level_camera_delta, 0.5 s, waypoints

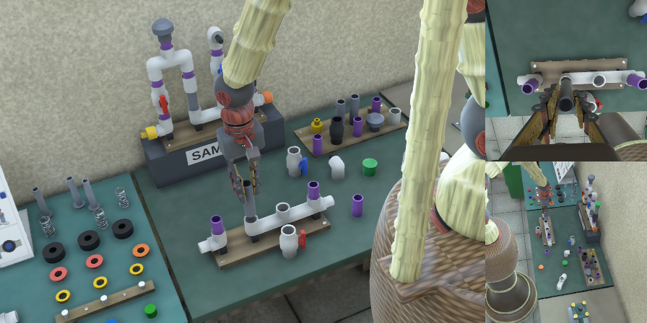R -68 904 957, 1 100 0, 92 -1 38, 25. Base. Camera 1087, -6 65 76, 100 9 0

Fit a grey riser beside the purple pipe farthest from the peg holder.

R499507500500502502475 B500500500
